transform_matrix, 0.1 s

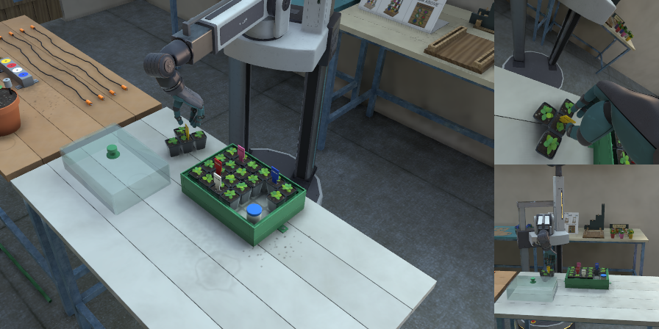R 534 -72 957, 13 -13 -98, -71 68 -18, 21, tips 15 29 122, 21 66 123, 4 64 123, -13 64 120, -28 71 108. Base. Camera 1669 560 1852, -72 -27 -64, -37 93 2
matrix: -0.696 -0.706 0.130 0.534 -0.718 0.684 -0.128 -0.072 0.001 -0.183 -0.983 0.957; gripper: 0.021; thumb: 0.015 0.029 0.122; index: 0.021 0.066 0.123; middle: 0.004 0.064 0.123; ring: -0.013 0.064 0.120; little: -0.028 0.071 0.108
base: 0.000 0.000 0.000

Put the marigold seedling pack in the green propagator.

matrix: -0.696 -0.706 0.130 0.533 -0.718 0.685 -0.128 -0.071 0.001 -0.183 -0.983 0.939; gripper: 0.010; thumb: 0.015 0.034 0.122; index: 0.021 0.058 0.122; middle: 0.004 0.058 0.123; ring: -0.013 0.058 0.120; little: -0.028 0.069 0.108
